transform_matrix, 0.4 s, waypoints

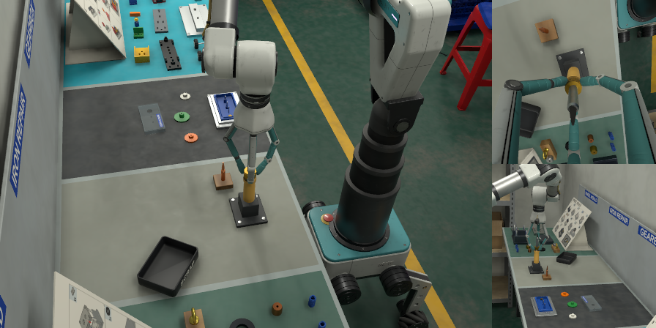R 419 177 133, 0 0 -100, -74 67 0, 22, tips 0 -18 198, 14 9 198, -15 9 199. Camera 624 996 973, -17 -70 -69, -98 20 3
matrix: -0.672 -0.740 0.001 0.419 -0.740 0.672 0.001 0.177 -0.001 0.000 -1.000 0.133; gripper: 0.022; thumb: 0.000 -0.018 0.198; index: 0.014 0.009 0.198; middle: -0.015 0.009 0.199

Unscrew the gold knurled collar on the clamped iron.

matrix: 0.333 -0.943 0.002 0.420 -0.943 -0.333 -0.003 0.178 0.003 -0.001 -1.000 0.133; gripper: 0.007; thumb: 0.000 -0.001 0.193; index: -0.006 -0.003 0.190; middle: 0.007 -0.003 0.190
